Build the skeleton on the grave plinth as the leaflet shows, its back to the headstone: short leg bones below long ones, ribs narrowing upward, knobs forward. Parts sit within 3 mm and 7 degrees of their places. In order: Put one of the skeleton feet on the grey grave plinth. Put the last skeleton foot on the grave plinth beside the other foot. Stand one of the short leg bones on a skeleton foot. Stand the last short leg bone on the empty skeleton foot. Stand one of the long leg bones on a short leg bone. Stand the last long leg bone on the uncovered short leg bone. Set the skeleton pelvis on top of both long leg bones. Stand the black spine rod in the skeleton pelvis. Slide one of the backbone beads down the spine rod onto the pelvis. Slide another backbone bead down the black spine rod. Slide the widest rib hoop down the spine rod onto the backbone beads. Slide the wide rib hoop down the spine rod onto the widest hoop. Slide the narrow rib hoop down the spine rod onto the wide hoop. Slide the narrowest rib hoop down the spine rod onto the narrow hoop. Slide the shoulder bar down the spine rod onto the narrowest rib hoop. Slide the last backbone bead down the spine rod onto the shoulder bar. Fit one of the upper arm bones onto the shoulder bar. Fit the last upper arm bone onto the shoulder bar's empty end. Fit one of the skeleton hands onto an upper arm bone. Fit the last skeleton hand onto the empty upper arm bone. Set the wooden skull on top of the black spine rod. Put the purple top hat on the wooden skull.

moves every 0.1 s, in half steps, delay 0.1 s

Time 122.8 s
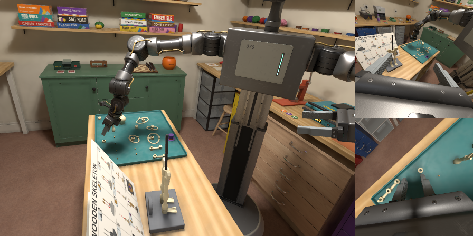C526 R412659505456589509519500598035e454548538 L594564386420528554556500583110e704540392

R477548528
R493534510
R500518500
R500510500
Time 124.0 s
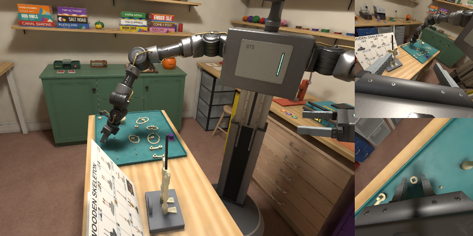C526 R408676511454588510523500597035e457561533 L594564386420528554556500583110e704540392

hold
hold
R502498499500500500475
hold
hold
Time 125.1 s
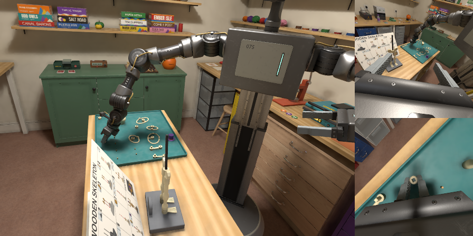C526 R408677510454588511523500597020e457562532 L594564386420528554556500583110e704540392

R505454496500498500500
R520434476500488500500
R539428454500478500500
R550430436500470500500
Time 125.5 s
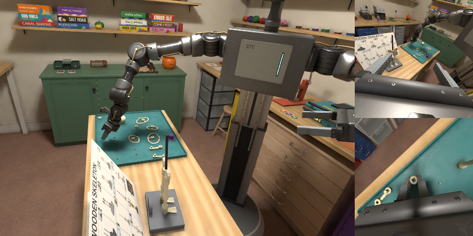C526 R411667507454588508517500598020e455556536 L594564386420528554556500583110e704540392

R557436428500466500500
R559438423500464500500e495464502
R561438422500464500500e496466491
R561438422500464500500
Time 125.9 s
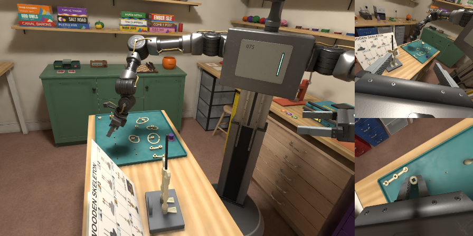C526 R422653492453588496493501600020e454548540 L594564386420527554556500583110e704540392

R562438424502464499500
R562438424502464499500
R562438424500464500500
R560440424500466500500
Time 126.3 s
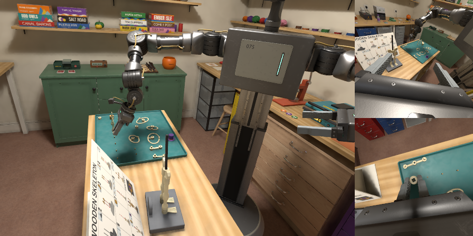C526 R435640476456588485468500595020e453542537 L594564386420528554556500583110e704540392

R560440424500464500500
R564438423500464500500e500468456
R564436423500464500500
R563438425500466500500
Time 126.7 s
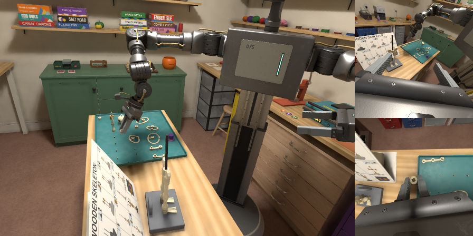C526 R448627460461588473445500583020e453537530 L594564386420528554556500583110e704540392

R565438425499464498500
R565438425500464500500
R563438425500464500500
R563438425500466500500e514462448
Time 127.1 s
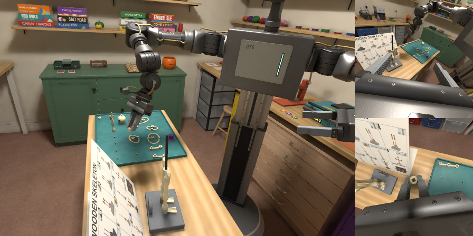C526 R462614445469588464425500566020e454531520 L594564386420528554556500583110e704540392

R563438425502464499500e517456446
R565438425500464500500
R564438427500464500500
R564438427499466498500
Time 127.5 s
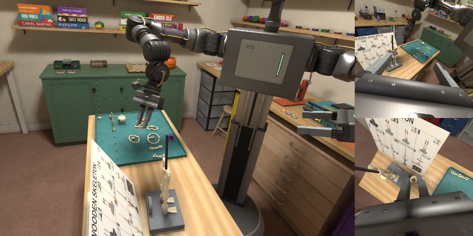C526 R475602429479588458411500545020e458523509 L594564386420528554556500583110e704540392

R566436426499464498500
R564438427500464500500
R563440430500466500500
R559452436500468500500e531468453
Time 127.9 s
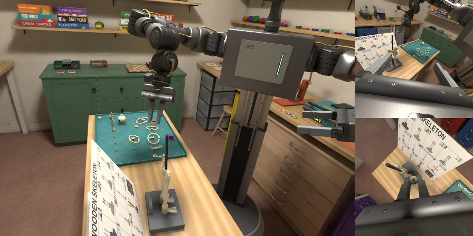C526 R488589414490588454402500521020e463516498 L594564386420528554556500583110e704540392

R550468445500472500500
R532494464499482498500
R514512483497492499500
R503516497
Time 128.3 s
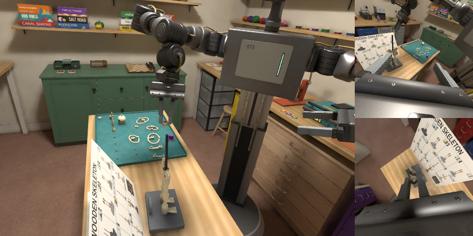C526 R497584404498589454400500504020e469512490 L594564386420527554556500583110e704540392

R500510500
hold
hold
hold
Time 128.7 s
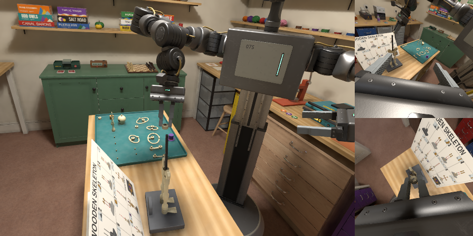C526 R497586404498588453400500504020e468513489 L594564386420528554556500583110e704540392

R500500500
hold
hold
hold
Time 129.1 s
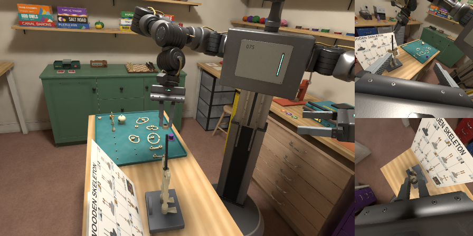C526 R497586404498588453400500504020e469513489 L594564386420528554556500583110e704540392

R507502486500504500500
R514502472500508500500
R518504463501512502500
R517504464501512502500
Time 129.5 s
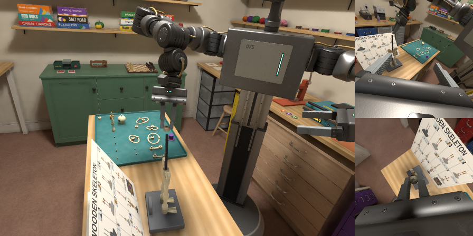C526 R499586400497588453400500508020e470513486 L594564386420528554556500583110e704540392

R512510477500508500500
R505516491
R500518500
R496512502
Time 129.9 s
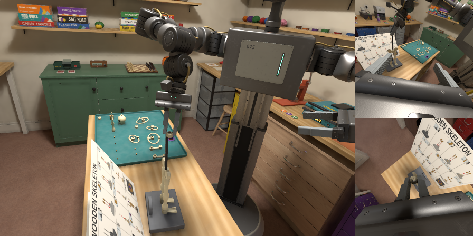C526 R501589396494588453401500513020e474514480 L594564386420527554556500583110e704540392

R499512503
hold
hold
hold
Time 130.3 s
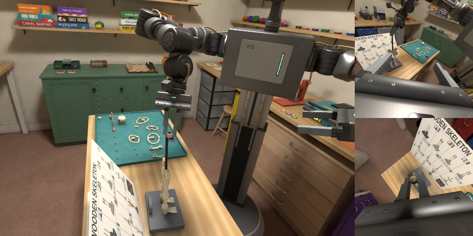C526 R501589396494588452401500513020e474515480 L594564387420527554556500583110e704540392

hold
R496490502
R496472506502498499500
R488472523500492500500
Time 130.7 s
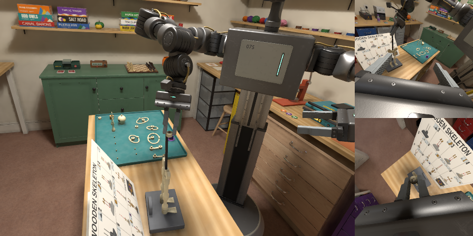C526 R501587397494588453401500512020e474515480 L594564386420528554556500583110e704540392

R480486544500486500500
R481500541500488500500
R489504525
R495508509502496499500
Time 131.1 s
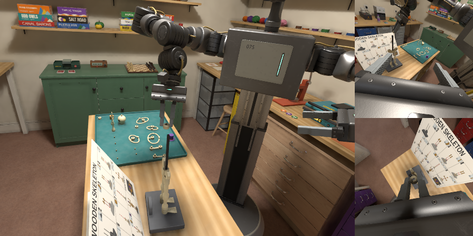C526 R498585403498588453400500505020e469513487 L594564387420528554556500583110e704540392

R498506501
hold
R501500502
hold
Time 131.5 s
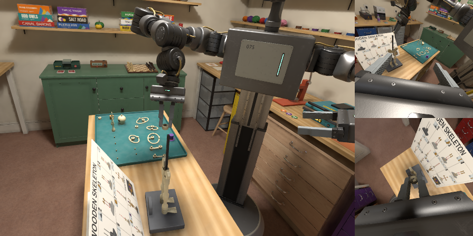C526 R497586404498588453400500504020e469514489 L594564386420527554556499583110e704540392

hold
hold
hold
hold
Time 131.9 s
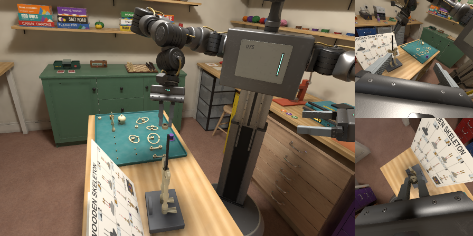C526 R497586404498588453400500504020e468514489 L594564386420528554556500583110e704540392

R508500490500506500500
R513502481500510500500
R515506476500512500500
R513508476498512501500
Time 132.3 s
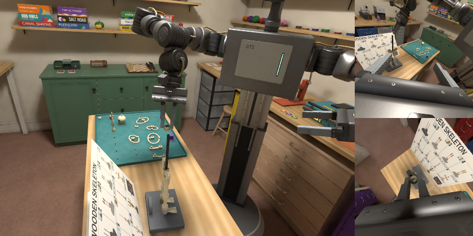C526 R499586402496588453400500508020e470514486 L594564386420528554556500583110e704540392

R509512485e513498481
R502514495
R498512501500500500500
R499512503
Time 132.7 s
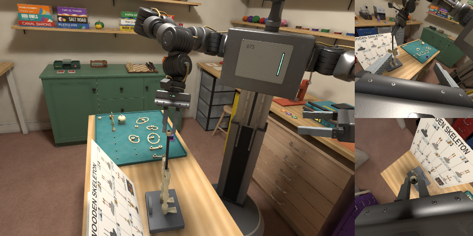C526 R500589399494588453401500512020e473514482 L594564386420527554556500583110e704540392

hold
R500506500
hold
hold
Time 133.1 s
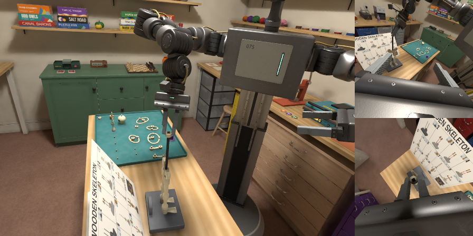C526 R500590399494588453401500512020e473515482 L594564386420528554556500583110e704540392

hold
hold
hold
R501500502
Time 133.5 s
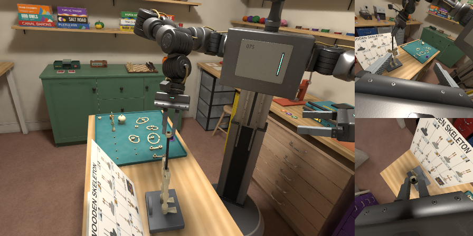C526 R500590399494588453401500512020e473515482 L594564386420528554556500583110e704540392

hold
hold
hold
R498522501
R500548500
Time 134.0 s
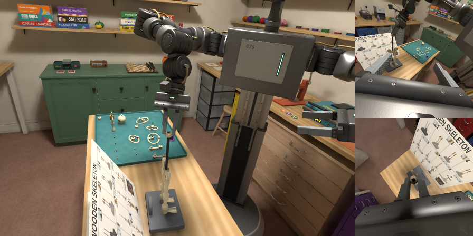C526 R500590399494588453401500512020e473515482 L594564386420528554556500583110e704540392

R500574500
R499588498
R499594498
R500592500
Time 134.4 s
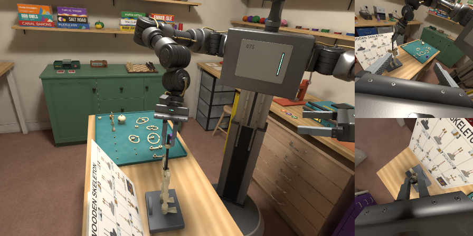C526 R500603399494588453401500512020e472523480 L594564386420528554556500583110e704540392

R501580502
R501566502
R502546499
R500528500e502510495
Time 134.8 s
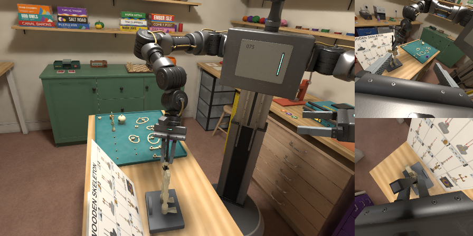C526 R500620399494588453401500512020e472535479 L594564386420528554556500583110e704540392

R500512500e501502497
hold
R501500502
hold
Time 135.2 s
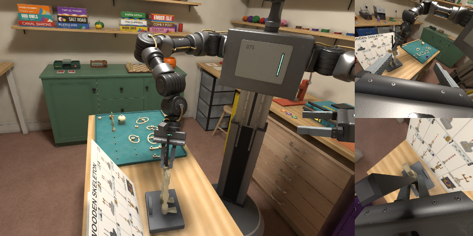C526 R500624399494588453401500512020e473537478 L594564386420528554556500583110e704540392

hold
hold
R500500500500500500510
R500500500500500500509
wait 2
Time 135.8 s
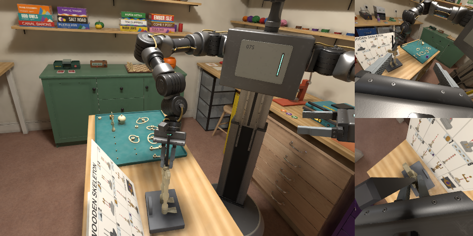C526 R500624399494588453401500512020e473537478 L594564386420528554556500583110e704540392

hold
hold
R501488506
R503470516
R499454536500504500500
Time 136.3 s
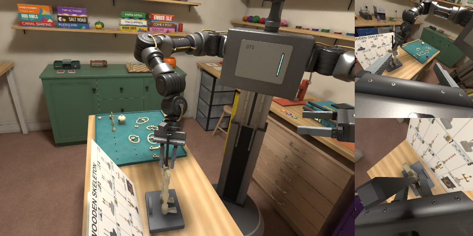C526 R500623399494588453401500512029e473536478 L594564386420528554556500583110e704540392

R492450561500510500500
R482466583500518500500
R471500596502526499500
R463528602502532499507
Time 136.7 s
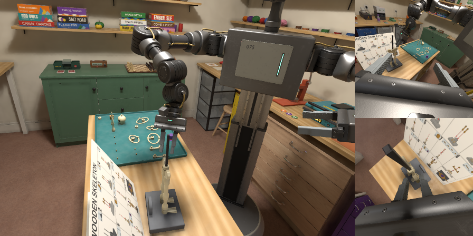C526 R499614410491588453402500519029e467530486 L594564386420527554556500583110e704540392

R459538604502534499500e471514553
R459538604500534500500e473512552
R461536603500532500500
R463536607500532500500
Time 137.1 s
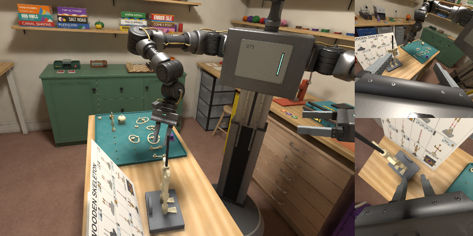C526 R491621431481588457409500541036e461533497 L594564386420527554556500583110e704540392

R462534605501534502500
R462536605503534501500
R463536602502532499500
R462536605500532500500
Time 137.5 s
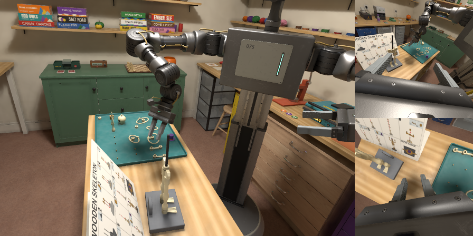C526 R483628453471588463421500561036e457537509 L594564386420528554556500583110e704540392

R462536605500532500500e488516565
R462536605500534500500e491516568
R463534602501534502500
R464534604501534502500
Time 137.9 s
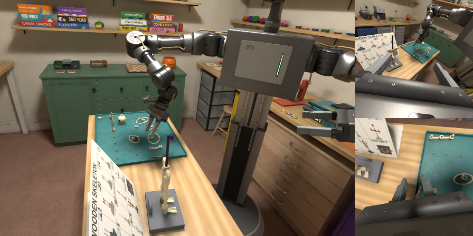C526 R475636475463588470438501578036e454542524 L594564386420528554556499583110e704541392

R464536604500532500500e501526605
R461536608502532499500e506522616
R463534607500532500500e512508609
R464534604500532500500
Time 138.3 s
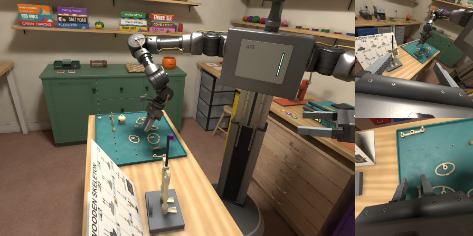C526 R468643497457588480458500591036e454546544 L594564386420527554556499583110e704540392

R464534606500534500500
R464534606500534500500
R464534606500532500500
R464534604500532500500
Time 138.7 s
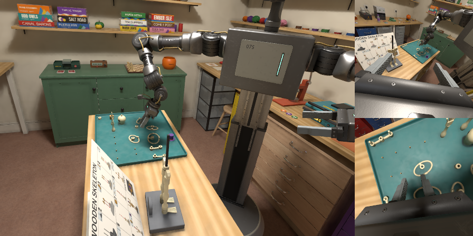C526 R460650519454588491481500598036e458545563 L594564386420528554556500583110e704540392

R466534605500532500500
R466534605500532500500
R466534605500532500500
R470536595500530500500
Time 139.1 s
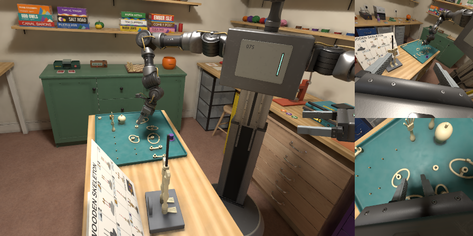C526 R453658540453588502504500600036e461543574 L594564386420528554556500583110e704540392

R475542577500524500500
R484542553500516500500
R491536528500508500500
R497524508
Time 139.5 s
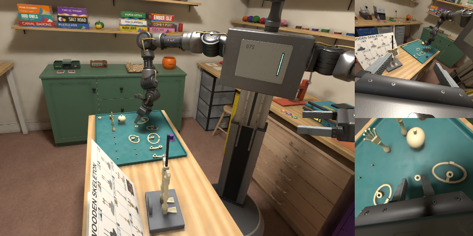C526 R447666557454588511522500598036e461544574 L594564386420528554556500583110e704540392

R501512502500502500500
R503504501e502506499
R501502502e502502504
Re502500504
